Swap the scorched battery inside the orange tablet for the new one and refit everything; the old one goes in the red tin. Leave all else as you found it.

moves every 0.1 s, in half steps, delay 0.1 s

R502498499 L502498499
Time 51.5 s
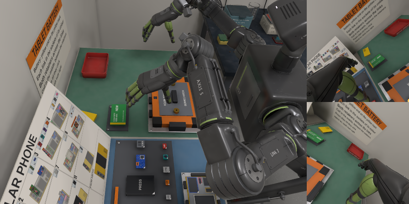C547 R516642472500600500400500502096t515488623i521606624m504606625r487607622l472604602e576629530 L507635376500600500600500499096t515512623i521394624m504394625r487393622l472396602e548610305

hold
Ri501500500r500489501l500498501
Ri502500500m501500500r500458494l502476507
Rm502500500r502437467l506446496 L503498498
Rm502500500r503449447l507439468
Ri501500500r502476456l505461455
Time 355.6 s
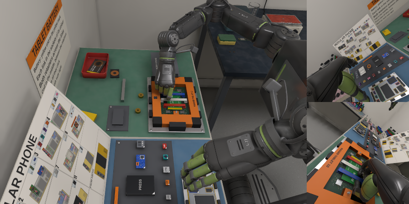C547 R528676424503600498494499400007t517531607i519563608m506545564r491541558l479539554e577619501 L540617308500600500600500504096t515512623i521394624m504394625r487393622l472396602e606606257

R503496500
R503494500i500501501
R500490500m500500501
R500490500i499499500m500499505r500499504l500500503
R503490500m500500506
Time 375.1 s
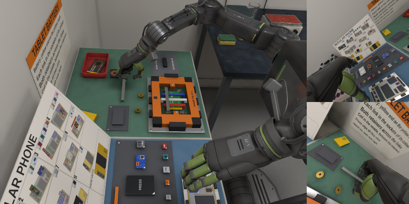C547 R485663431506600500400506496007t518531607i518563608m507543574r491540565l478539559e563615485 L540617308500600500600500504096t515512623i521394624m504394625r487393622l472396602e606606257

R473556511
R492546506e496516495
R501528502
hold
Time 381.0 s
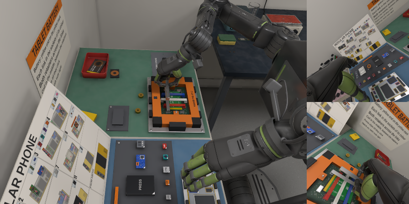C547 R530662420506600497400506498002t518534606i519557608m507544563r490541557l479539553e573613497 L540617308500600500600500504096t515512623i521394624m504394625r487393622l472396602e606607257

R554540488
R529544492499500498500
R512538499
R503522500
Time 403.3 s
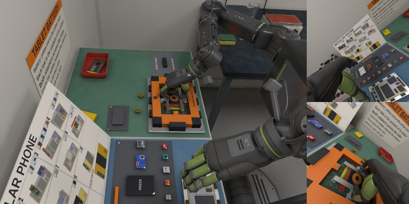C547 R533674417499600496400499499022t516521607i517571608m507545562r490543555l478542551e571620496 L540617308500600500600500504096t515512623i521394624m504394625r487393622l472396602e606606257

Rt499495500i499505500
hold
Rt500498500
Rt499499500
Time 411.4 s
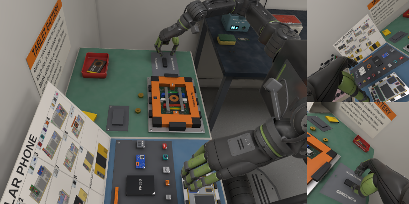C547 R526663479500600500400500497032t515523624i523570626m506570625r490540566l479539560e617619519 L541617308500600500600500504096t515512623i521394624m504394625r487393622l472396602e606606257

R500544513
R500536503
R500522500
R502508499
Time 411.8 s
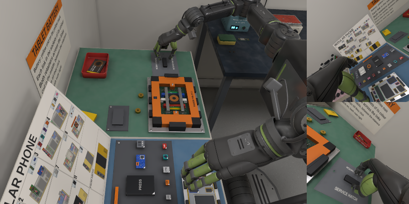C547 R526671481500600500400500497032t515523624i523570626m506570625r490540566l479539560e618620519 L541617308500600500600500504096t515512623i521394624m504394625r487393622l472396602e606606257

hold
hold
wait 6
R500498497
hold
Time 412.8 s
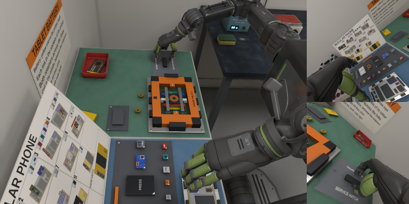C547 R526671481500600500400500497032t515523624i523570626m506570625r490540566l479539560e618620519 L541617308500600500600500504096t515512623i521394624m504394625r487393622l472396602e606606257

hold
R500500500
R503508500500498500500
R503516500500496500500
R503518500
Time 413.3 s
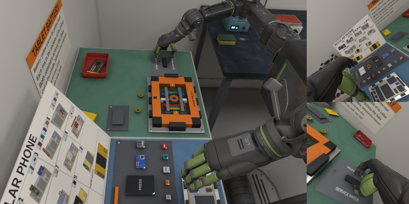C547 R526673481500600500400500496032t515523624i523570626m506570625r490540566l479539560e618620519 L541617308500600500600500504096t515512623i521394624m504394625r487393622l472396602e606606257

R502516499
R502512499
R500506500
hold
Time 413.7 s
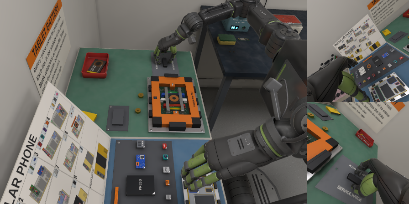C547 R526676481500600500400500495032t515523624i523570626m506570625r490540566l479539560e618621519 L541617308500600500600500504096t515512623i521394624m504394625r487393622l472396602e606606257

R502498499
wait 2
Rt500505500i500494500m500495500
hold
Ri500494500m500495500
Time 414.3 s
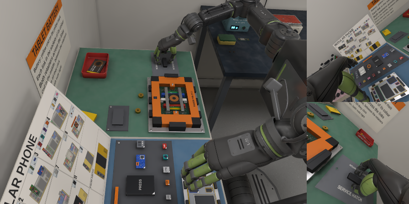C547 R526676481500600500400500495025t515527624i523566626m506567625r490540566l479539560e618621519 L541617308500600500600500504096t515512623i521394624m504394625r487393622l472396602e606606257

Rt500504500i500494500m500495500
Ri500494500m500495500
Rt500503500i500494500m500495500
Rt500499500i500499499m500495500
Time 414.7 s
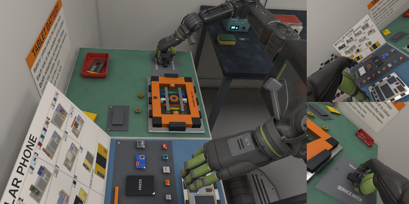C547 R526676481500600500400500495018t515529625i524561626m506562626r490540566l479539560e618621519 L541617308500600500600500504096t515512623i521394624m504394625r487393622l472396602e606606257

Rt500504499i500496499m500498499
Rt501513497i499493498m500496498r500500498l500501498
Rt502521494i498490497m500493496r500500497l501500497
Rt502522493i498490496m500492496r500500497l501500497
Rt502522493i498488496m499491496r500500497l501500497
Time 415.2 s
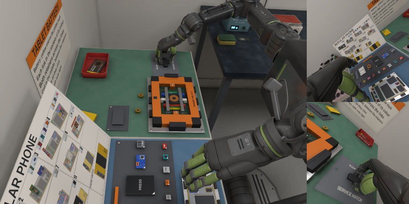C547 R526676481500600500400500495015t515530624i524559626m507560625r490540563l479539557e618621519 L541617308500600500600500504096t515512623i521394624m504394625r487393622l472396602e606606257

Rt502521493r500500497
Rr500500497l500500498
Rr500500497l500500498
R500496500
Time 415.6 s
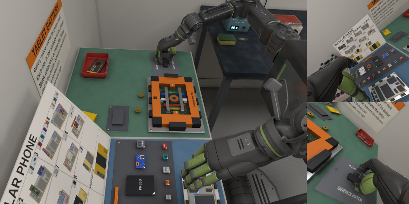C547 R526676481500600500400500495015t515530624i524559626m506560625r490540560l479539554e618621519 L541617308500600500600500504096t515512623i521394624m504394625r487393622l472396602e606606257

R500480500r500501497l500501498
R502458499
R502438499
R501426492t503521493r499501499l500501499
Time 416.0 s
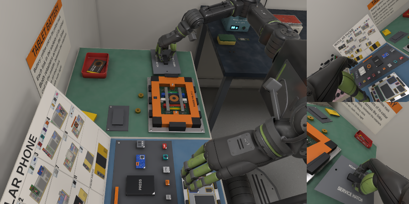C547 R526669481500600500400500495015t515530624i524559626m506560625r491541557l479540552e618620519 L541617308500600500600500504096t515512623i521394624m504394625r487393622l472396602e606606257

R504436466
R507454441
R508474423r500501499l500501499
R508490413e449488486
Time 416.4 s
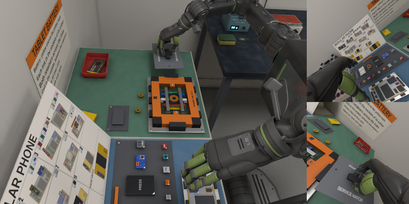C547 R527658470500600500400500495015t515530624i524559626m506560625r490542557l478541552e612619518 L541617308500600500600500504096t515512623i521394624m504394625r487393622l472396602e606606257

R510498409e444484483
R510498411499502498500
R510498411
R510498409
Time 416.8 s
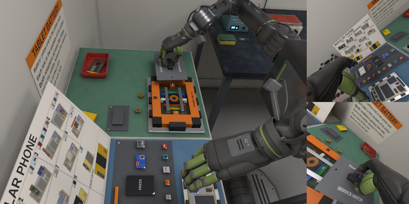C547 R529658450500600500400500496015t515530624i524559626m506560625r490542556l478542551e599616514 L541617308500600500600500504096t515512623i521394624m504394625r487393622l472396602e606606257

R511500410500500500500
R511498413
R511496413
R511498413e426484444
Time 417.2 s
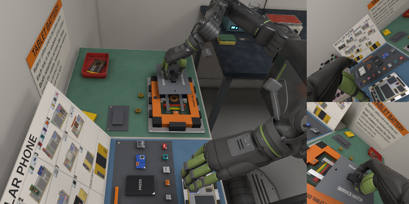C547 R531658430500600500400500496015t515530624i524559626m506560625r490542556l478542551e582614504 L540617308500600500600500504096t515512623i521394624m504394625r487393622l472396602e606606257

R510506421500502500500e433486443
R509514437
R506524465
R503526488
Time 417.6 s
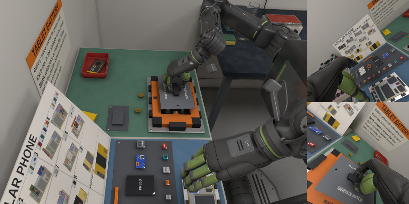C547 R533662416500600500400500497015t515530624i524559626m506560625r490542556l478542551e570613494 L540617307500600500600500504096t515512623i521394624m504394625r487393622l472396602e606606257

R503518500
hold
hold
hold
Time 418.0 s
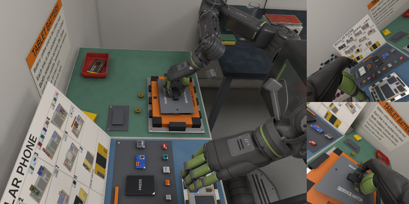C547 R533664416500600500400500497015t515530624i524559626m506560625r490542556l478542551e570614494 L540617308500600500600500504096t515512623i521394624m504394625r487393622l472396602e606606257

hold
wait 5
R502498503
hold
hold
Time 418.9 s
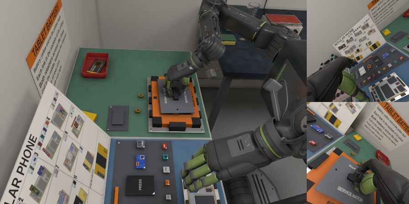C547 R533664416500600500400500497015t515530624i524559626m506560625r490542556l478542551e570615494 L540617308500600500600500504096t515512623i521394624m504394625r487393622l472396602e606606257

Rt504521493i497487495r500501500
hold
hold
R500498500500502500500
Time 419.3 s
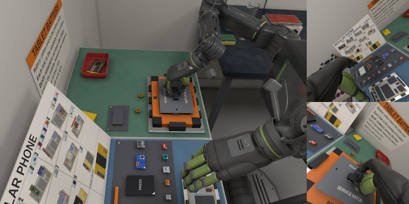C547 R533664416500600500400500497015t516530624i523559626m506560625r490543556l478542551e570615494 L540617308500600500600500504096t515512623i521394624m504394625r487393622l472396602e606606257

R500498500501504502500
R500500500
R500500500500502500500
hold
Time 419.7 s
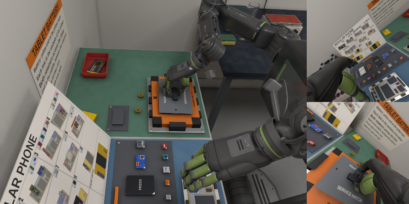C547 R532665416500600501400500499015t516530624i523559626m506560625r490543556l478542551e569615493 L540617308500600500600500504096t515512623i521394624m504394625r487393622l472396602e606606257

hold
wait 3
R503496500498498501500
R503496500498496501500
R503498500500496500500
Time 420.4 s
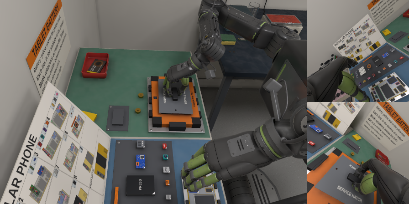C547 R532665416500600500400500498015t516530624i523559626m506560625r490543556l478542551e569615493 L540617308500600500600500504096t515512623i521394624m504394625r487393622l472396602e606606257

R503498500500496500500
Rt502521493m500492497
R501496502500498500500
hold
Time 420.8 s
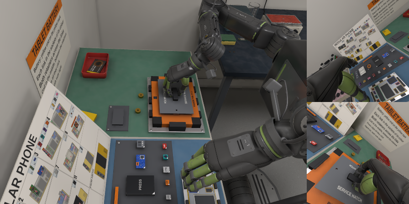C547 R533665416500600500400500496015t515530624i523559626m506560625r490543556l478542551e570615494 L540617308500600500600500504096t515512623i521394624m504394625r487393622l472396602e606606257

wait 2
R502500503
R502502503
R501504502
R501504502
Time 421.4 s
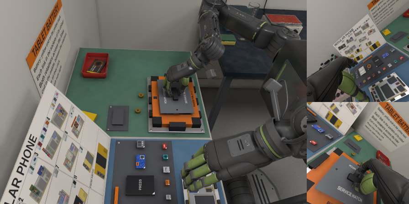C547 R533665416500600500400500496015t515530624i523559626m506560625r490543556l478542551e570615494 L540617308500600500600500504096t515512623i521394624m504394625r487393622l472396602e606606257

R503504500
R503502500
R503504500
R501506502
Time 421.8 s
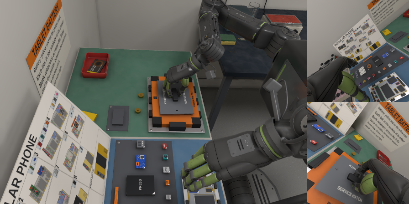C547 R532666416500600500400500496015t515530624i523559626m506560625r490543556l478542551e570616494 L540617308500600500600500504096t515512623i521394624m504394625r487393622l472396602e606606257

R502508503
R504510502
R504512502
R502514503
R502516503i499488496
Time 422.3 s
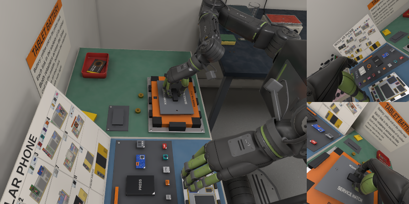C547 R532666416499600500400499496014t515530624i523559626m506560625r490543556l478542551e570616494 L541617308500600500600500504096t515512623i521394624m504394625r487393622l472396602e606606257

hold
hold
R498500501500500500500
hold
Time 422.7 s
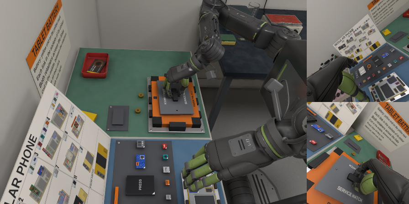C547 R532666416499600500400499496015t515530624i524559626m506560625r490543556l478542551e570616494 L541617308500600500600500504096t515512623i521394624m504394625r487393622l472396602e606606257

hold
hold
hold
hold
Rt502517495i498491497m500494497
